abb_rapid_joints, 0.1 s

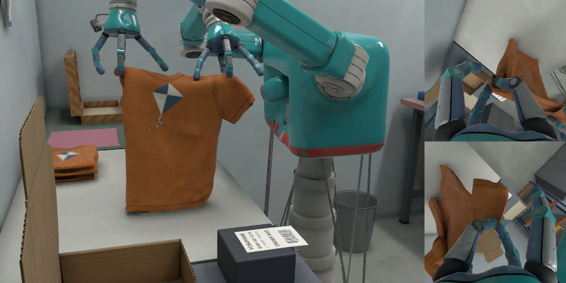R joints 99 8 -48 90 91 -75 9, 295 208 325, -10 62 -78, -5 78 62, 0, tips 0 -5 124, 76 0 122, 0 7 124, -75 0 122. L joints 117 50 -89 72 -75 105 -43, 538 245 343, 7 26 -96, 8 -96 -25, 2, tips 0 4 121, 40 0 123, 0 -12 123, -96 0 108. Torso joints 385. Base. Camera 443 1283 484, -10 -95 -28, -99 10 0
T_ROB_R: MoveAbsJ [99.3,7.7,-48.0,90.5,90.9,-75.2,8.7], vmax, fine, tool0;
T_ROB_R: g_MoveTo 0.0;
T_ROB_R: Set_thumb [0.0,-5.2,124.0];
T_ROB_R: Set_index [75.9,0.0,122.0];
T_ROB_R: Set_middle [0.0,7.5,123.5];
T_ROB_R: Set_ring [-75.0,0.0,121.7];
T_ROB_L: MoveAbsJ [116.8,49.9,-89.5,71.7,-75.4,104.6,-43.3], vmax, fine, tool0;
T_ROB_L: g_MoveTo 2.3;
T_ROB_L: Set_thumb [0.0,4.0,120.9];
T_ROB_L: Set_index [39.7,0.0,123.0];
T_ROB_L: Set_middle [0.0,-11.7,123.0];
T_ROB_L: Set_ring [-96.2,0.0,108.2];
Set_torso [385.1];
Set_base [0.0,0.0,0.0];

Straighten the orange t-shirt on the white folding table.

T_ROB_R: MoveAbsJ [99.8,6.6,-46.9,89.2,90.3,-73.6,8.5], vmax, fine, tool0;
T_ROB_R: Set_thumb [0.0,24.2,99.4];
T_ROB_R: Set_index [75.9,0.0,122.1];
T_ROB_R: Set_middle [0.0,-30.3,87.5];
T_ROB_R: Set_ring [-74.9,0.0,121.8];
T_ROB_L: MoveAbsJ [119.5,50.6,-92.5,70.9,-74.0,104.9,-45.3], vmax, fine, tool0;
T_ROB_L: g_MoveTo 0.0;
T_ROB_L: Set_thumb [0.0,-2.4,117.1];
T_ROB_L: Set_index [40.4,0.0,123.4];
T_ROB_L: Set_middle [0.0,1.2,116.0];
T_ROB_L: Set_ring [-95.6,0.0,107.8];
Set_torso [387.2];
